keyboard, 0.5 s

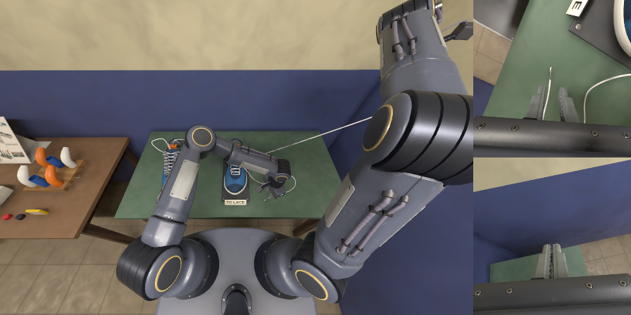R 480 271 392, 63 77 -9, -14 0 -99, 3. L 163 730 314, -1 100 2, -41 -2 91, 20. Base. Head 0 54. Camera 803, 0 81 59, 100 0 0

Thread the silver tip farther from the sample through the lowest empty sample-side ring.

R> x3 L> d4 f23 s1 k1 q1
